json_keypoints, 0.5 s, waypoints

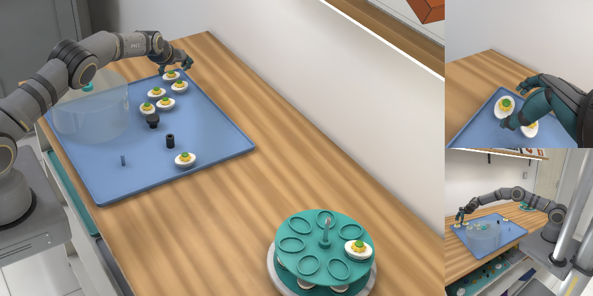R 645 360 56, 0 42 -91, 100 0 0, 62, tips 13 2 105, 20 76 105, 5 76 105. Base. Camera 12 -1033 1021, 38 67 -64, 87 -50 0
{"arm": {"points": [644.4, 309.1, 165.0, 603.7, 359.6, 56.1, 685.4, 360.0, 56.3], "thumb": [12.8, 1.8, 104.7], "index": [20.0, 76.2, 105.4], "middle": [5.0, 76.1, 104.9]}, "base": [0.0, 0.0, 0.000]}

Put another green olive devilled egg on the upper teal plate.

{"arm": {"points": [644.4, 307.7, 165.6, 603.8, 358.3, 56.7, 685.3, 358.7, 57.0], "index": [20.0, 76.4, 105.4], "middle": [5.0, 76.3, 104.9]}, "base": [0.0, 11.2, 0.000]}
